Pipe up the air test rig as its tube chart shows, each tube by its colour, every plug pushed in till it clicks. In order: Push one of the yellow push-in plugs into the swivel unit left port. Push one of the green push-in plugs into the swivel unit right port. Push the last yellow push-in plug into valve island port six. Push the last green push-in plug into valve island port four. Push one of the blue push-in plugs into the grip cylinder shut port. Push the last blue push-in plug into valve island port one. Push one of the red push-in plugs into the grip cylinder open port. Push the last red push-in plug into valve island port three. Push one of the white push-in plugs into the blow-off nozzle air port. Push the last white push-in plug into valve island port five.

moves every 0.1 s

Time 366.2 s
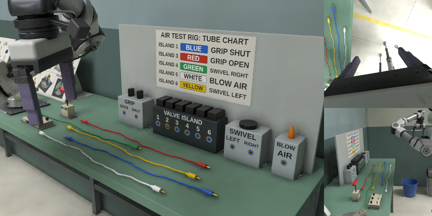C519 R452547385507600505480506402110e448520466

hold
B500499500
B501495500
B501490500
B501485500
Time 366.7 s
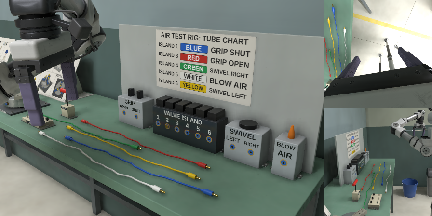C519 R454547384507600505480506402110e450520465

B502480500
B503475500
B503471500
B503468500
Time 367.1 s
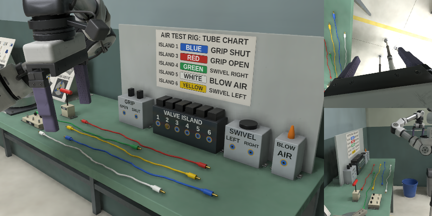C519 R461547379507600505480506402110e458520458

B503465500
B504463500
B504461500
B504459500
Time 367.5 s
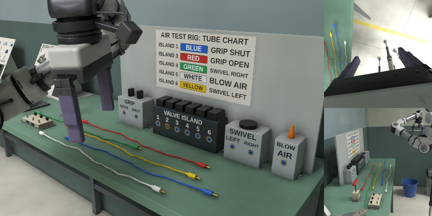C519 R473547369507600505480506402110e471520448

B505457500
B505457500
B504457500
B504458500
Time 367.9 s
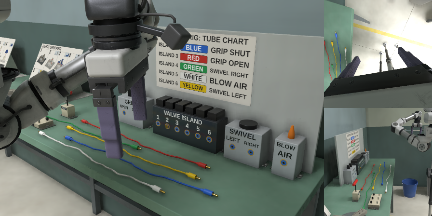C519 R490547356507600505480506402110e486520437

B504460500
B504462500
B504465500
B503467500
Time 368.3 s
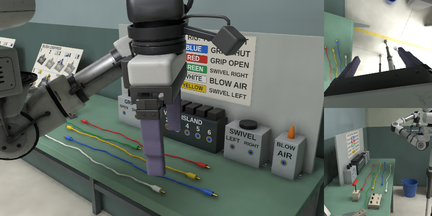C519 R503547345507600505480506402110e499520427

B503471500
B503475500
B502479500
B501483500
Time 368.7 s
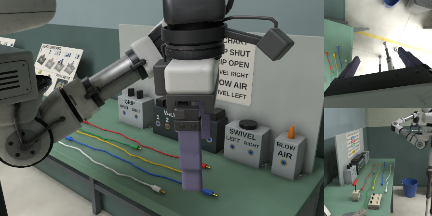C519 R512547338507600505480506402110e508520419

B501488500
B501494500
hold
hold
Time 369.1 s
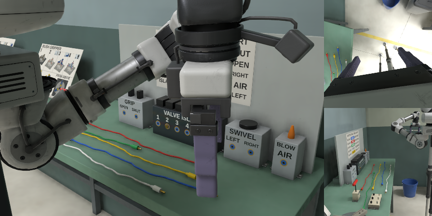C519 R515547336507600505480506402110e511520417

hold
hold
hold
hold
R499506514499501498460
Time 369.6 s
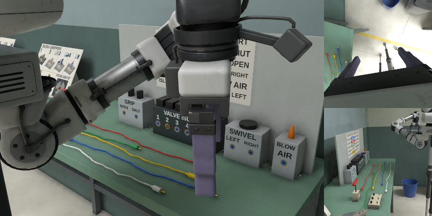C519 R515547336507600505480506402110e511520418

R499513529499503497460
R499517541498505496460e485512545
R499518545498505495500e477511553
R499519547498505494460e469510555
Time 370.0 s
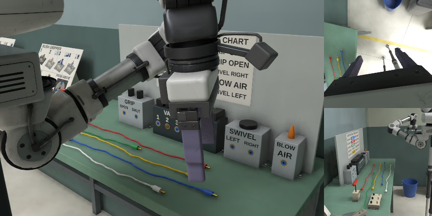C519 R514554352514599501474505404086e505525436

R499520548498506495460e464513554
R498520548498506495460e459516553
R498519548498505495500e453517550
R498519548498505495500e445517548
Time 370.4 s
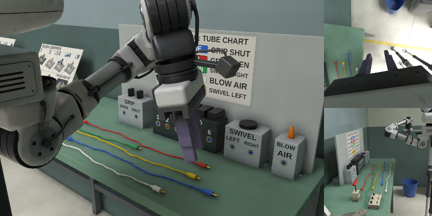C519 R513562373522598496466504406031e487532460

R499520548498505495500e447528543
R499520548497506495500
R499520548497506495500e445543532
R498520548497505495500e436537526
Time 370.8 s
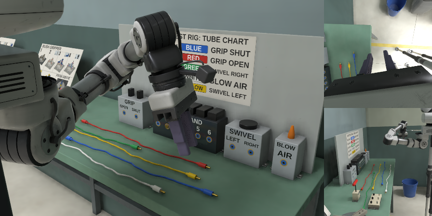C519 R513571394529595490458503409031e463548476

R497520548498505495500
R498521548497505495500
R499521548497505495500
R498521548497506495500
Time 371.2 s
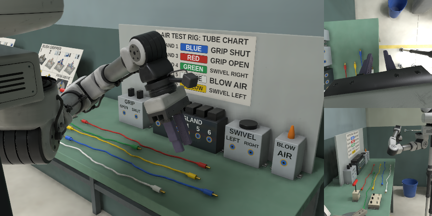C519 R512579412534592483453502412031e438570482

R497520548497506495500
R497521548497505496500
R498521547497505496500
R498521547497506495500
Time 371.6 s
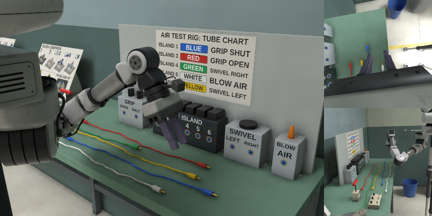C519 R511589435540588474444501417031e420590476

R498521547497506495500
R498521547497505496500
R498521547496505496500
R498520546496506496500e486505493
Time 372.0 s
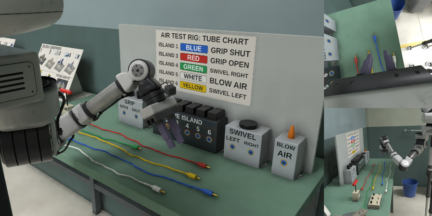C519 R510597453543584467438500421031e412601470

R498518544497506496500e488499497
R498515536498504497500
R499511525498503498500
R499506513499502499500
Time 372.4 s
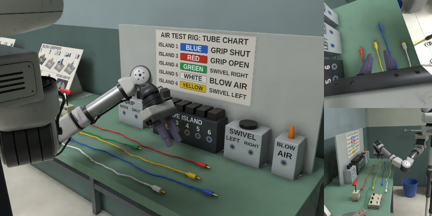C519 R510604470544580459432500426031e410602469

hold
hold
hold
R509510494500498500500
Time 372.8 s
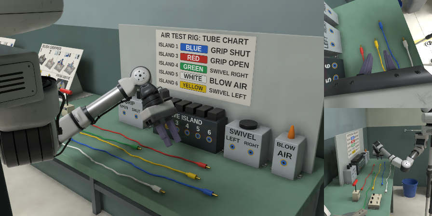C519 R509605472544579458431500427031e410602469

R517520488500497500500
R519526486500496500500
R517527487500495500500
R514525489500495499500
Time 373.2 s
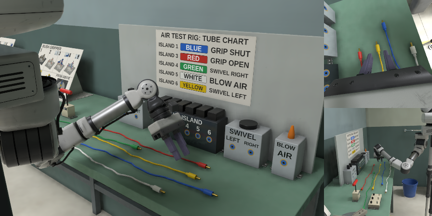C519 R517615466547579460436500423031e412608466

R510522492501496499500
R505513496
hold
hold
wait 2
